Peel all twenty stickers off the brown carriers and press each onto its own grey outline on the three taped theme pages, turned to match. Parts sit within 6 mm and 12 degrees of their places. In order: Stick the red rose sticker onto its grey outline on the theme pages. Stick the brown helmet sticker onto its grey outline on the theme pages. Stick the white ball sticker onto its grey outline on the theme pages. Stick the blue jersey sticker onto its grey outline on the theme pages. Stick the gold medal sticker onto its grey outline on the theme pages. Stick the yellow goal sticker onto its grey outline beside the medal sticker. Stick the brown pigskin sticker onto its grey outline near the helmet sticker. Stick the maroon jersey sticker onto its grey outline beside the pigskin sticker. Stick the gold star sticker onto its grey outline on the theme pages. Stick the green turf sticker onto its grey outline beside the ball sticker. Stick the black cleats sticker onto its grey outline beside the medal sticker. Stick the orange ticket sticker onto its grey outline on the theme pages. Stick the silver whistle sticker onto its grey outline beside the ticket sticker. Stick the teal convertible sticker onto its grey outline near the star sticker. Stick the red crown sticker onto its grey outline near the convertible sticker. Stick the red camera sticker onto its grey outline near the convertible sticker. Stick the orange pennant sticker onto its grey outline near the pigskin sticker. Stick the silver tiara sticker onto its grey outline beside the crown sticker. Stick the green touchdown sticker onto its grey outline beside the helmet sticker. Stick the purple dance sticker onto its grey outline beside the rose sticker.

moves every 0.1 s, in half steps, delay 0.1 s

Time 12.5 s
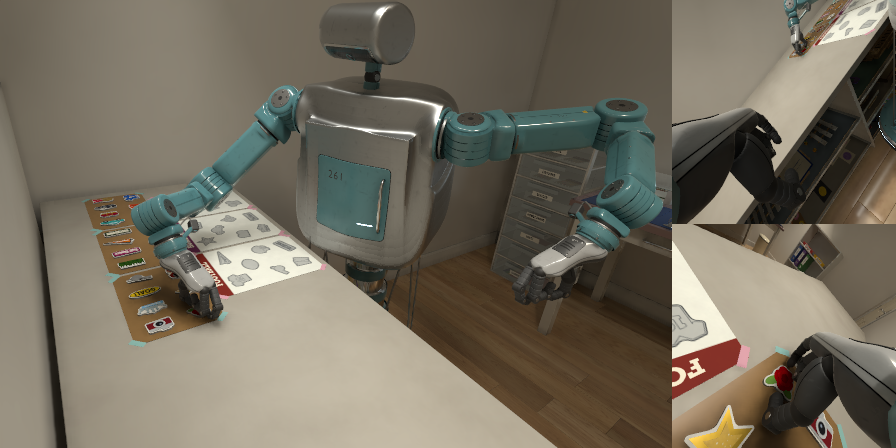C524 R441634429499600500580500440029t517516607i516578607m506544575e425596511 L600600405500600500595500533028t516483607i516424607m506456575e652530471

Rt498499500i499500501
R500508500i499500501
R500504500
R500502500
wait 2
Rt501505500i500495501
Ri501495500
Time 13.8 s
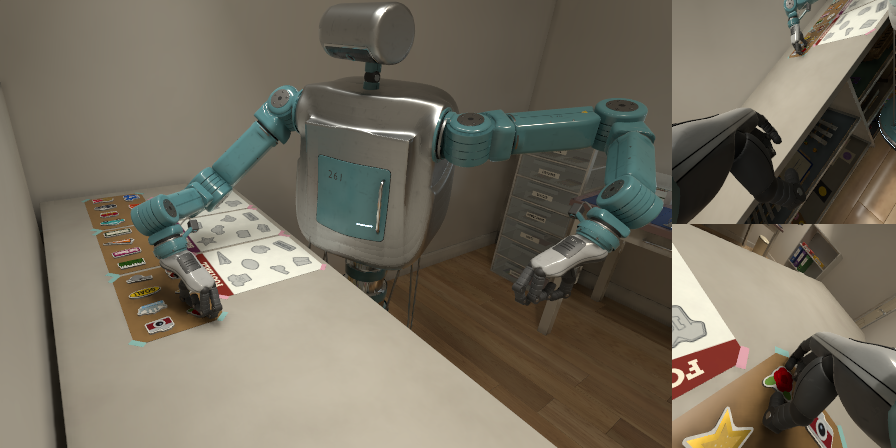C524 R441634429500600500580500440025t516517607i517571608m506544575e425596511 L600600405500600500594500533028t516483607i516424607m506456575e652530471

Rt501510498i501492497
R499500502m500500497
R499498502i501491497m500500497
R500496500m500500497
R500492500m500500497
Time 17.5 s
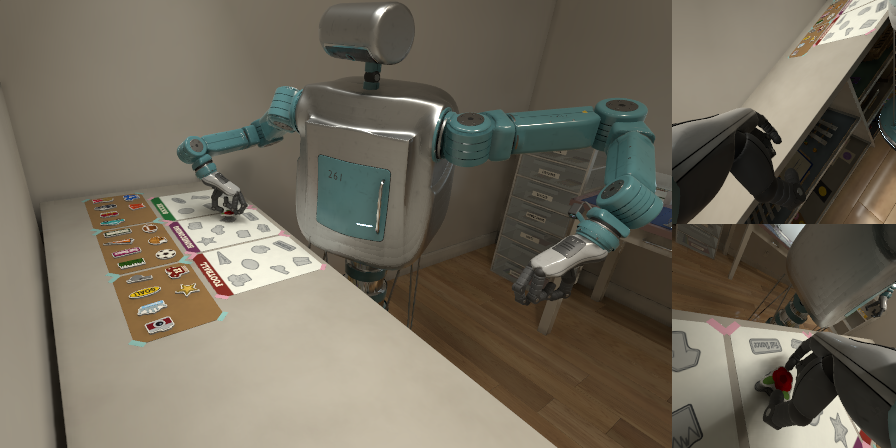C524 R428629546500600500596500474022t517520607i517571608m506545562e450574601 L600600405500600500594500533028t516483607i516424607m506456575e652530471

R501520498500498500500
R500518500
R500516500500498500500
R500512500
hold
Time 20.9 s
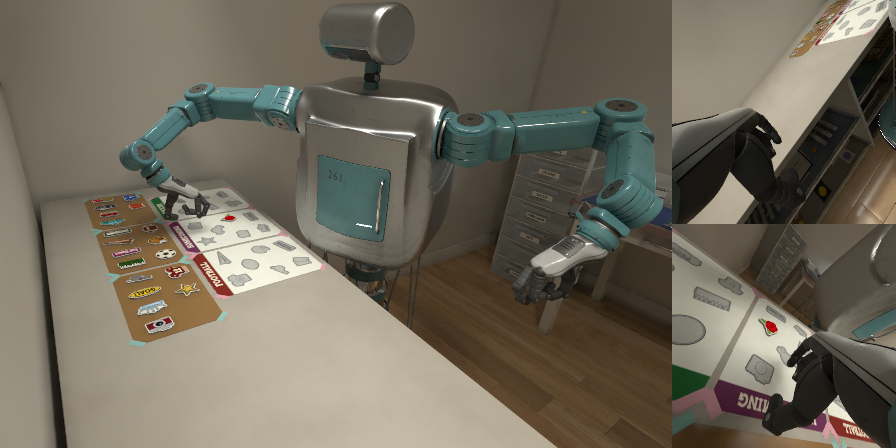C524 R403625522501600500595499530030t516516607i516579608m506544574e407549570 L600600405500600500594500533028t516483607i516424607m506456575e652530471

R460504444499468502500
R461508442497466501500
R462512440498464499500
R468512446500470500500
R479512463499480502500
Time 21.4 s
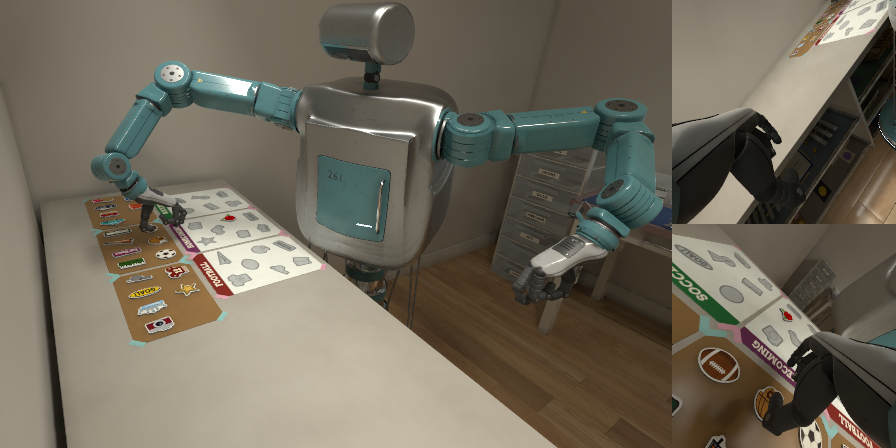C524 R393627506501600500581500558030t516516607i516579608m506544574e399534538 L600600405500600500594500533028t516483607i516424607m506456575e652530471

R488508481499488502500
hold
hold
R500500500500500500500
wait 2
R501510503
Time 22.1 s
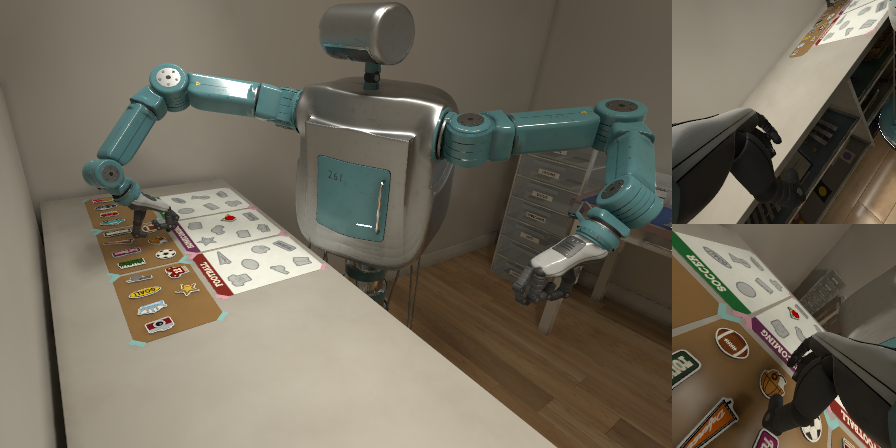C524 R390628502500600500577500564030t516516607i516579608m506544574e399535530 L600600405500600500594500533028t516483607i516424607m506456575e652530471

R501520503
R499522502
R500518500
R500516500
R500512500
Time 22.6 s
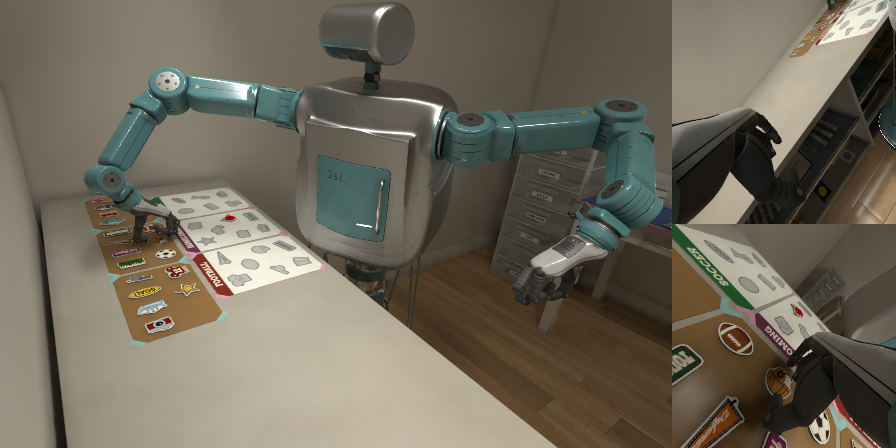C524 R390632503500600500577500564030t516516607i516579608m506544574e399537528 L600600405500600500594500533028t516483607i516424607m506456575e652530471

hold
hold
Rt500502499i500497500
R500502500t501504499i501495500
hold
Rt500501500i501495500
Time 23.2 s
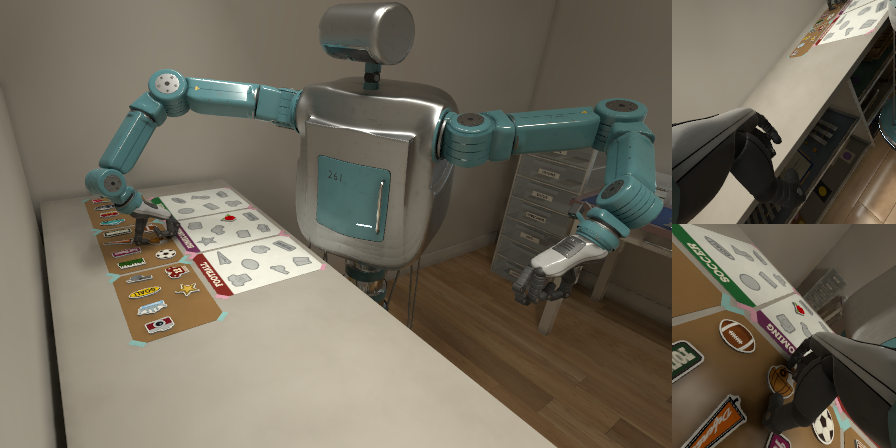C524 R390634503500600500577500564028t516517607i516577608m506544574e399538528 L600600405500600500594500533028t516483607i516424607m506456575e652530471

Ri501495500
Ri500499500
Rt500504499i500497499m500500499
Rm500500497
Rt500505499
R500502500i500496499m500500497
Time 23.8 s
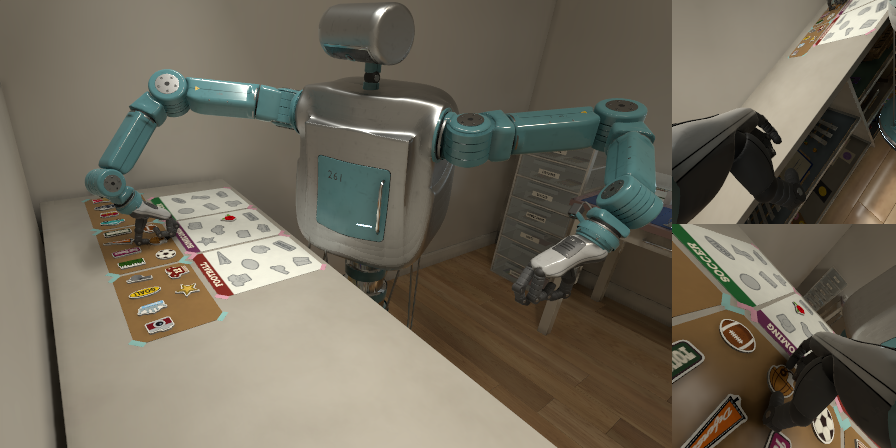C524 R390634503500600500577500564025t516519607i516573608m506544571e399538528 L600600405500600500594500533028t516483607i516424607m506456575e652530471

Ri501495499m500500497
Rt501505499m500500497
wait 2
Rt500507498i500493498m500500498
hold
R499498502
R499496502t500508498i501491497m500501498
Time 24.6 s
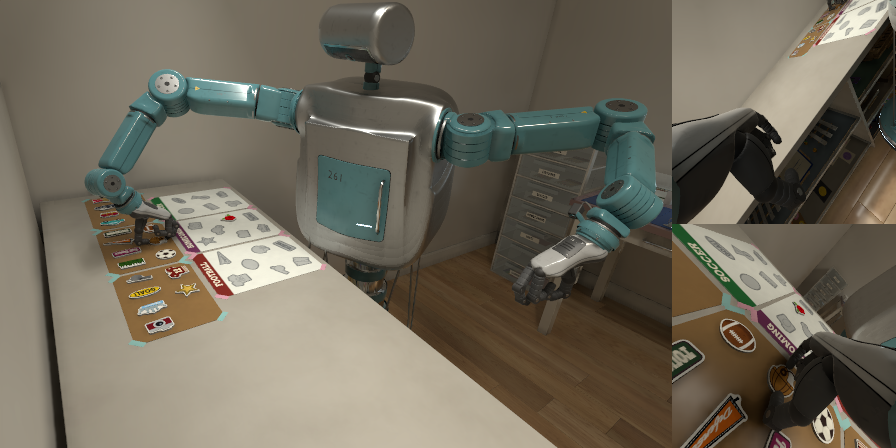C524 R390634502500600500576500564024t516519607i516574608m506544566e399538528 L600600405500600500594500533028t516483607i516424607m506456575e652530471

R500492500
R500486500t501509498m500501498
R506482500
R528480499500496500500
R556480498500494500500
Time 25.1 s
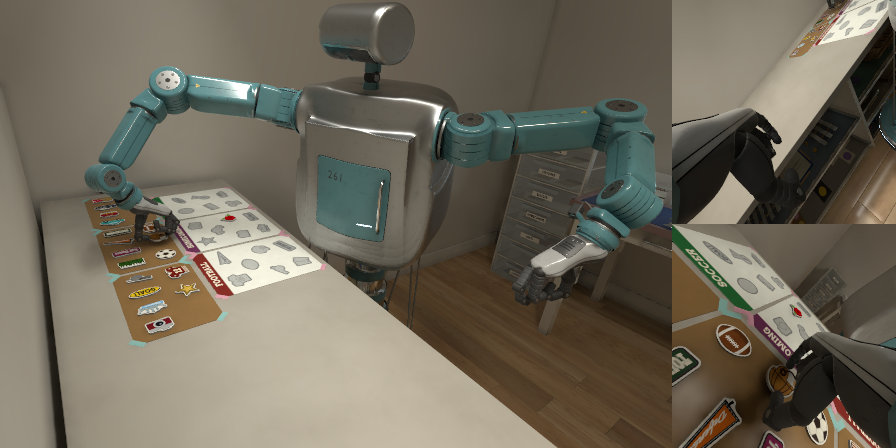C524 R391630503500600500576500565025t517519607i516574608m506545564e399537529 L600600405500600500595500533028t516483607i516424607m506456575e652530471

R588480497500492500500
R609482496501488498500m500500499e504470508
R618486497501488498500e503474492
R620490495500488500500e505480479 Le499498497
R622496496501488498500e506486464
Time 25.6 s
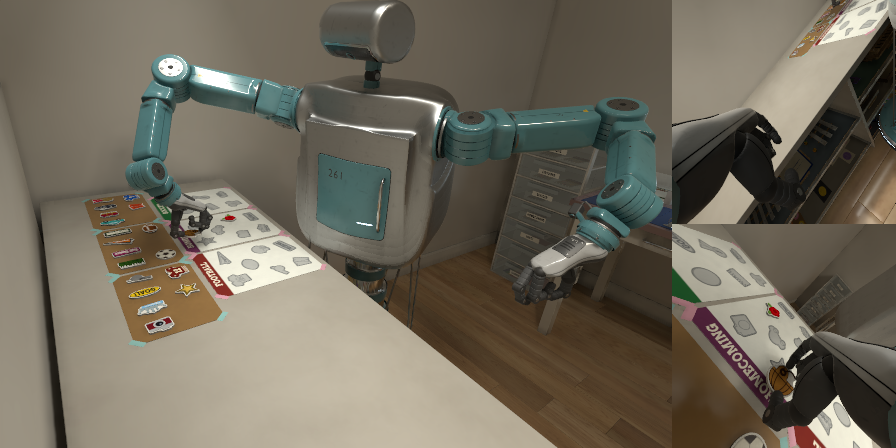C524 R418626502499600500570500572025t517519607i516573608m506545563e400530532 L600600405500600501595500533028t516483607i516424607m506456575e652530470

R620500495501488498500
R620504495499488497500
R618508497499488497500
R603512498501490498500
R584514497501492498500
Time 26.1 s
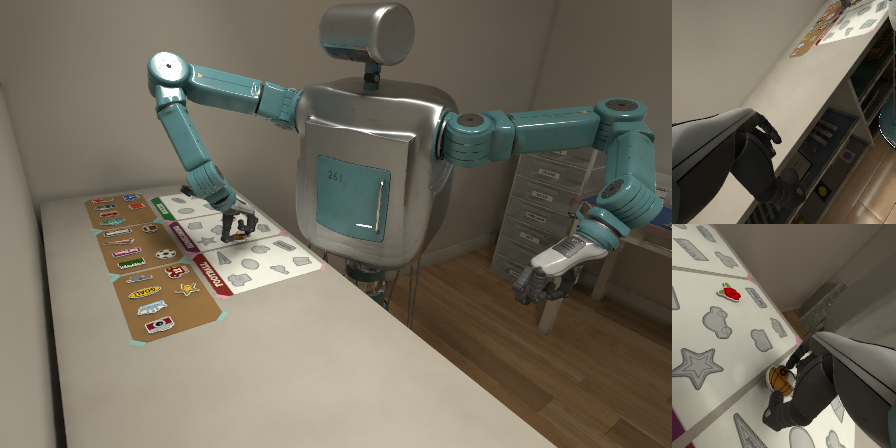C524 R449627501499600500561500579025t517519607i516573608m506545563e403528516 L600600405500600500594500533028t516483607i516424607m506456575e652530471

R556512496499494497500
R535510497499496497500
R517506500
hold
hold
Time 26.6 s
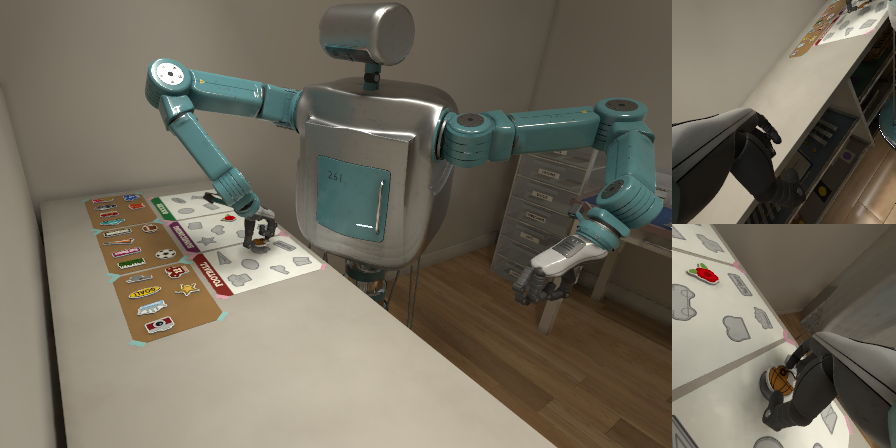C524 R460629501500600500558500582025t517519607i516573608m506545563e407530503 L600600405500600500595500533028t516483607i516424607m506456575e652530471

hold
hold
R501510498500498500500
R503518499
R503520499500498500500
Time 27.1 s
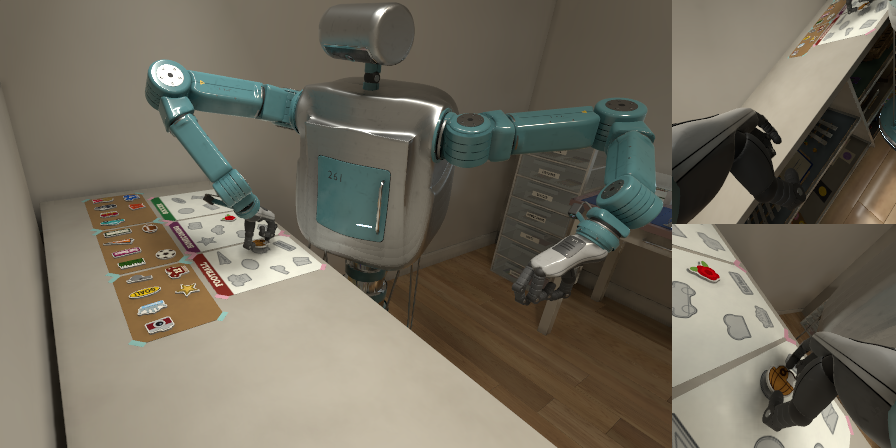C524 R461630500500600500557500582025t517519607i516573608m506545563e407531503 L600600405500600500594500533028t516483607i516424607m506456575e652530471

R502518501
R500516500
R498512499
hold
hold
hold
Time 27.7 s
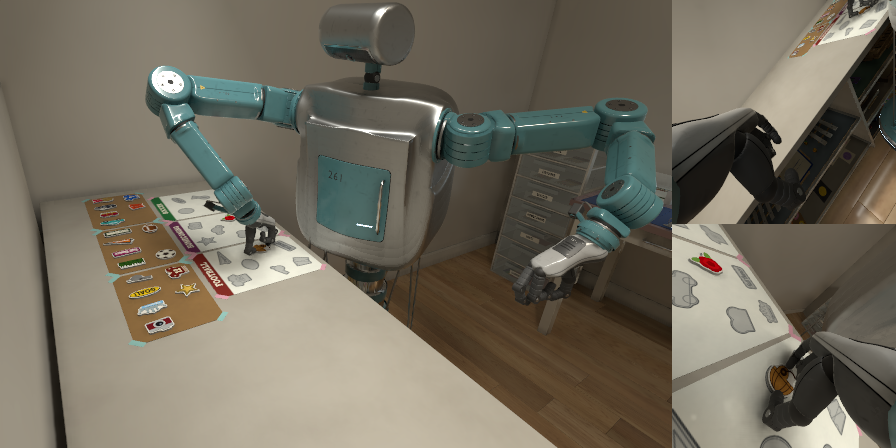C524 R461634500500600500557500582025t517519606i516574607m506545563e408534501 L600600405500600500594500533028t516483607i516424607m506456575e652530471

R500504500t500505499i501495499
R500502500t500500501i500499500
R500500500t499499500i500501500
R500498500t499498500i500502500
R500492500t498497500i499503500
R500486500t500497502i500503500
R498486495t500498501i499503501m500499504e496500511
R491488488i500502501m500500506e492504516
R478496473m500500506e497506508
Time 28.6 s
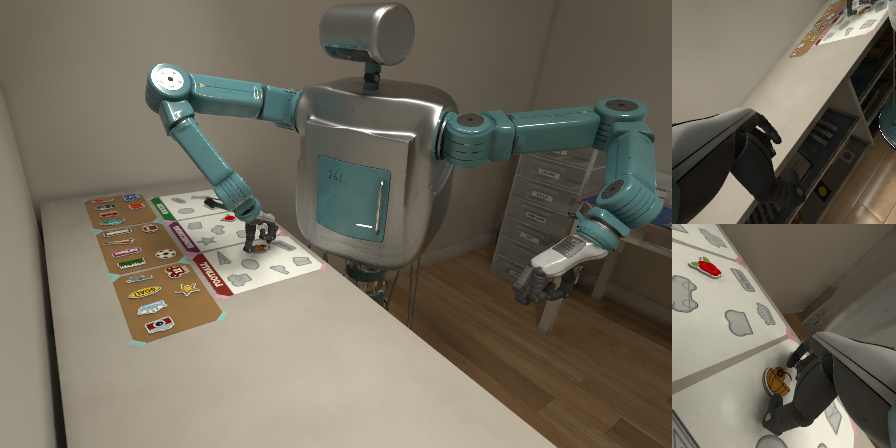C524 R461631500500600500557500582030t516515608i516578608m506545564e407533502 L600600405500600500594500533028t516483607i516424607m506456575e652530471

R469506462m500500506
R478512471m500499505
R491514488m500499504e507502486
hold
R498506499499500502500
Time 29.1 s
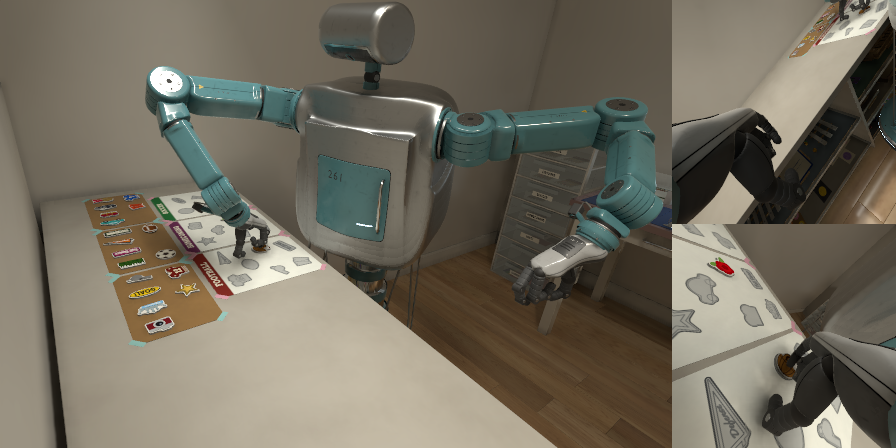C524 R456633494501600500557499582031t516515608i516579608m506544573e407534502 L600600405500600500595500533028t516483607i516424607m506456575e652530471

hold
Ri499500501
R498502499t500499501i499501503
R500492500
R496480499497502501500i499502504
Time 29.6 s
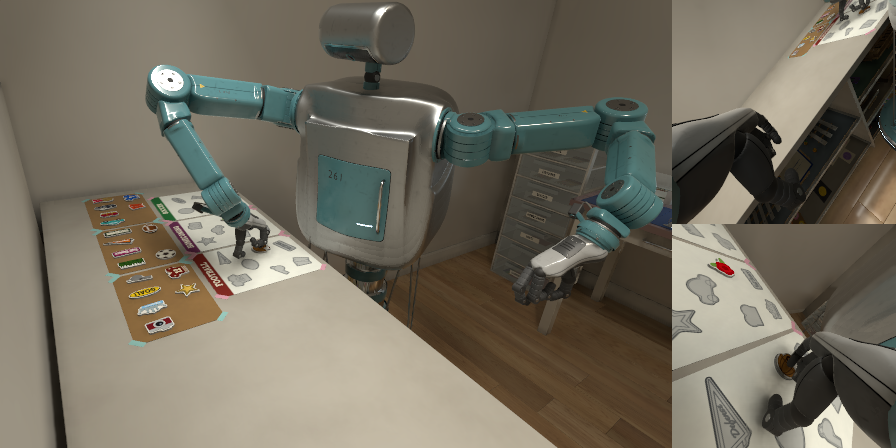C524 R456632494500600501557499582031t516515608i516579608m506543574e407534502 L600600405500600500594500533028t516483607i516424607m506456575e652530471

R474476495500522500500i500501501
R448476492500546500500
R417478488500572500500i500499499
R398480483500590500500
R388486482500596500500
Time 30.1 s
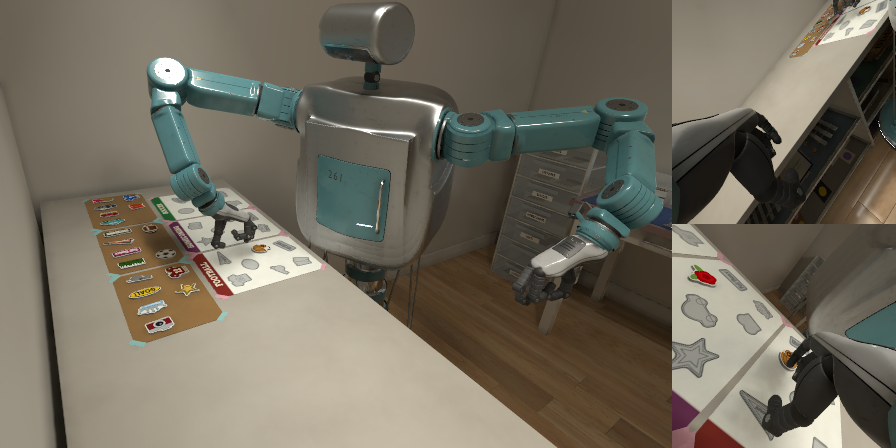C524 R439626491500600500589500545032t516514609i515580610m506543574e400531526 L600600405500600500594500533028t516483607i516424607m506456575e652530471

R388492482500598500500
R388500482500598500500
R390508481501594503500
R406512484501582503500
R426514487499566502500
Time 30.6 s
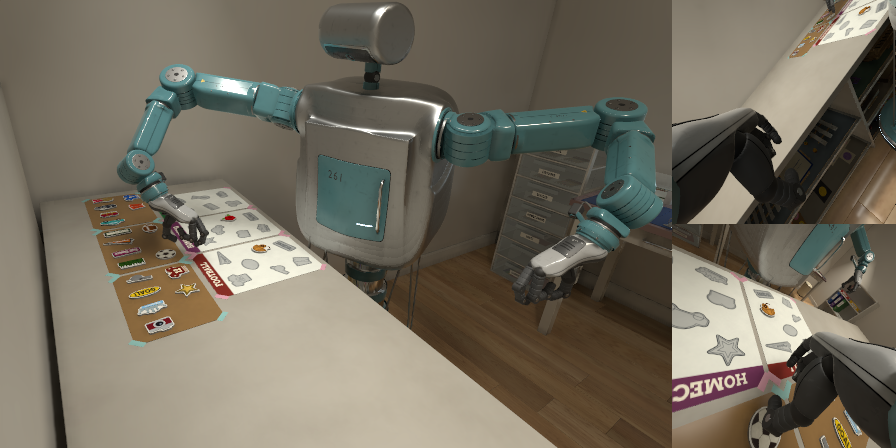C524 R412626486500600500594500467032t516514609i515580610m506543574e400536546 L600600405500600500594500533028t516483607i516424607m506456575e652530471

R448512490499544502500
R468510495499526502500
R484506497499514502500
R496504499500504500500
hold
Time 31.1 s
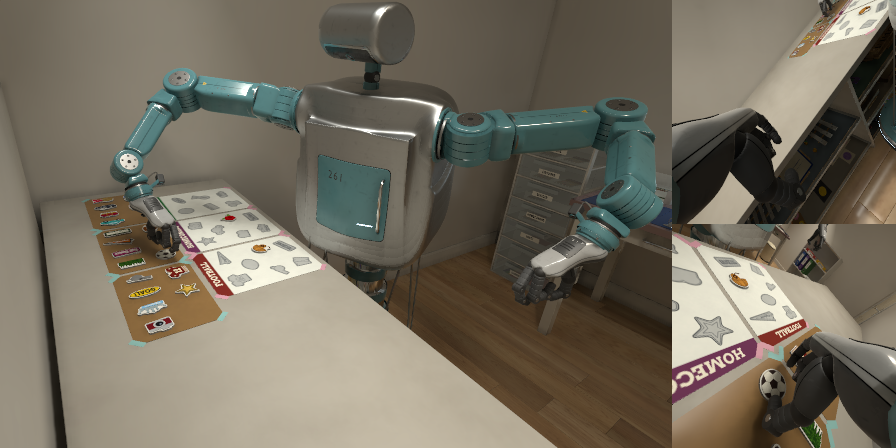C524 R402628485500600500579500439032t516514609i515580610m506543574e400539551 L600600405500600500594500533028t516483607i516424607m506456575e652530471

hold
hold
R502508501
R502518501
R502522501
R502518501
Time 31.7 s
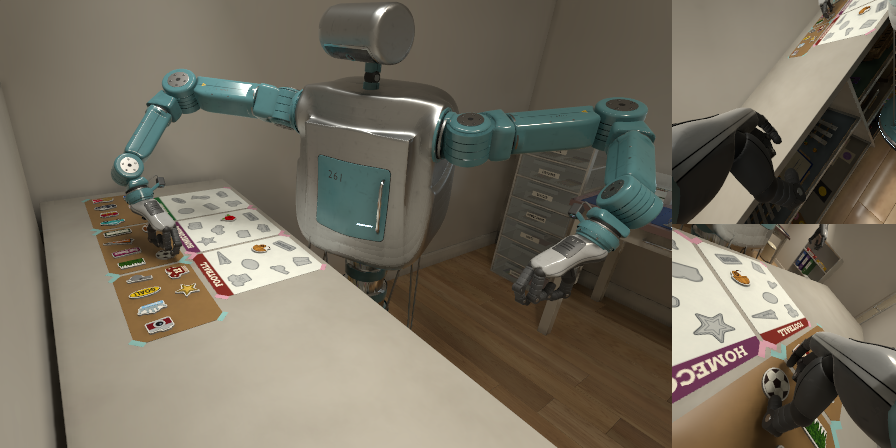C524 R402631485500600500580500440032t516514609i515580610m506543574e400539549 L600600405500600500594500533028t516483607i516424607m506456575e652530471

R500514500
R500510500
R500506500
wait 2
Rt501505498i501496498
R500506500
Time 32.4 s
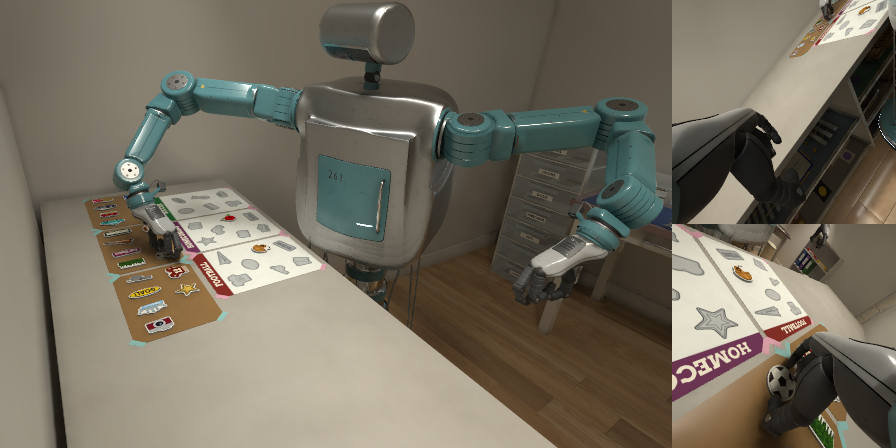C524 R403633485500600500580500440032t516514609i515579610m506543574e400540548 L600600405500600500594500533028t516483607i516424607m506456575e652530471

Rt500504498i501496498
R500504500t499498501i500495500
Rt499498501i500495500
R500502500t500503500i500499500
Rt500506499i500498499m500500498
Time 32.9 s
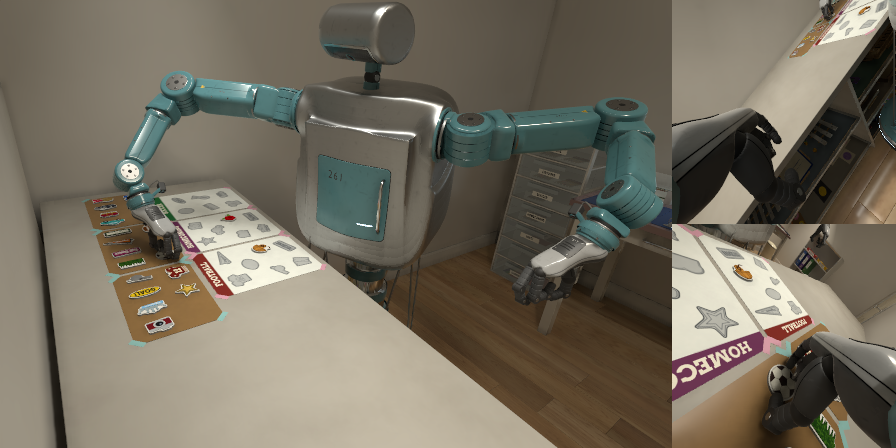C524 R403634485500600500580500440027t516516607i516574608m506543574e399541548 L600600405500600500594500533028t516483607i516424607m506456575e652530471

Ri500499499m500500497
R500500500t500506499i500496499m500500497
R500498500m500500497
R500494500
R502492501
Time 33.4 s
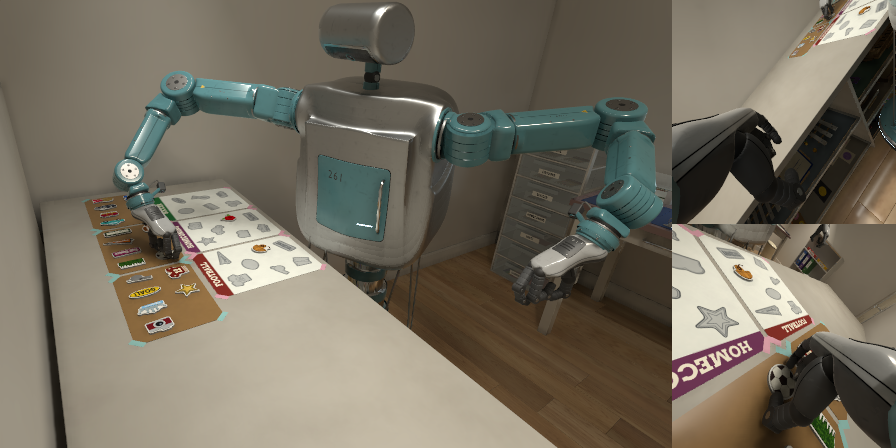C524 R402634485500600500580500440026t516518607i516575607m506543571e399541548 L600600405500600500595500533028t516483607i516424607m506456575e652530471

R502488501
R499484504t501506499i501495499m500500498
R494480523
R492480548t500507498i501493498m500501498
R488482576500502500500
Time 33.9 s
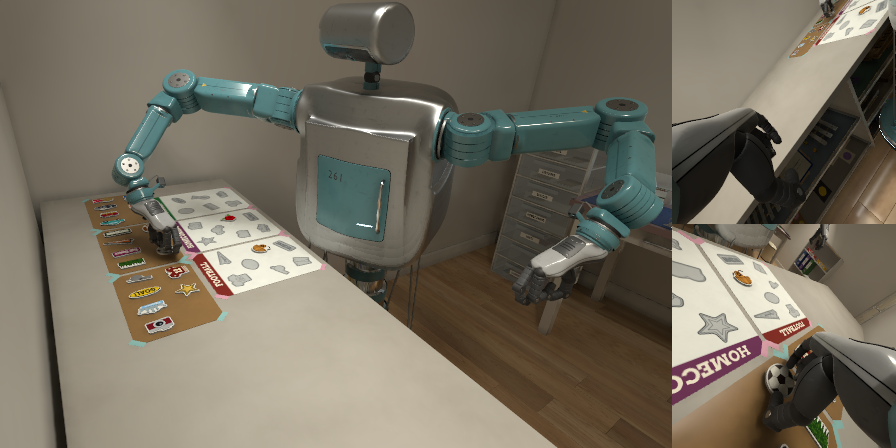C524 R402630487500600500580500440025t517518607i516575608m506544568e400540552 L600600405500600500594500533028t516483607i516424607m506456575e652530471

R488482595t500508498i501492498m500501498
R488486602
R485490605t501509498i502491497m500500497
R484494607502502501500
R483496609
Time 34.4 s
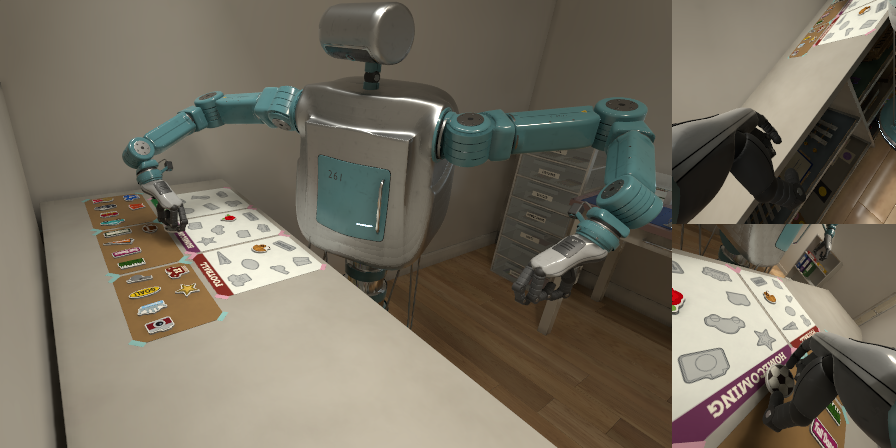C524 R399626511500600499579499439026t516519607i516575608m506545565e414557580 L600600405500600500594500533028t516483607i516424607m506456575e652530471

R483500609
R482502606
R482506606e538502532
R483510602502502501500
R486510588
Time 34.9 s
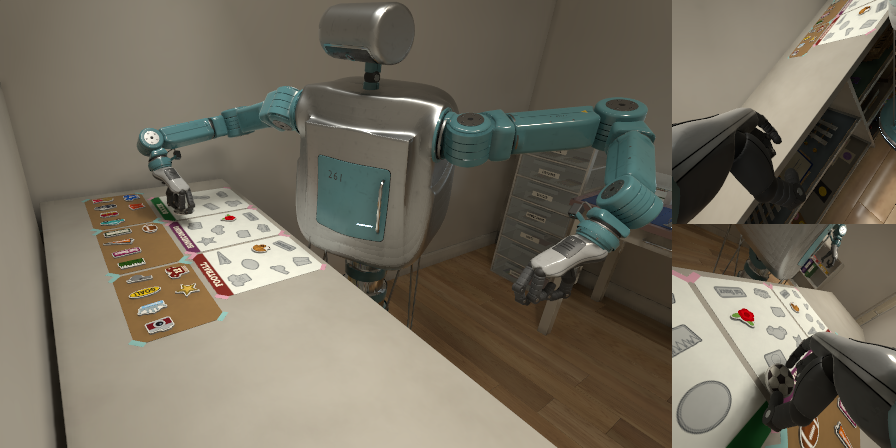C524 R394626540500600499578500438026t517519607i517575608m506544564e429566592 L600600405500600500594500533028t516483607i516424607m506456575e652530471

R488510572
R491510550
R494508530
R497504514
hold
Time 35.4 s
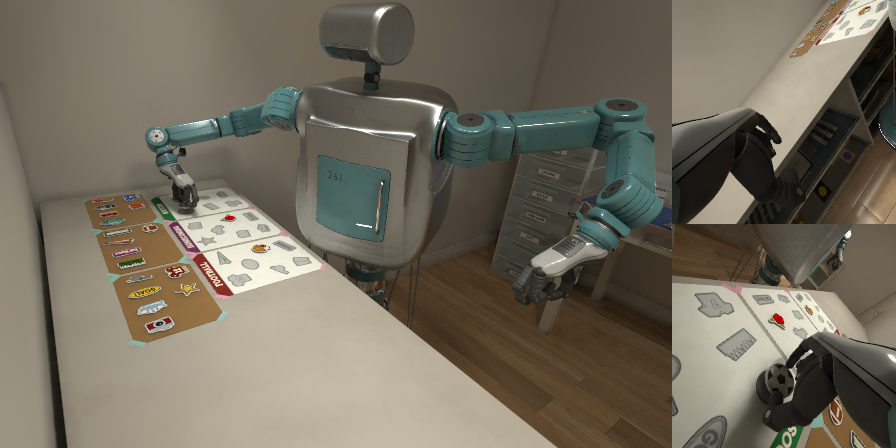C524 R392629557499600500578500437026t517519607i517575608m506544564e433566595 L600600405500600500594500533028t516483607i516424607m506456575e652530471

Rt501510497i501490496m500501499
hold
hold
R498508499501502498500
R497518497501504498500
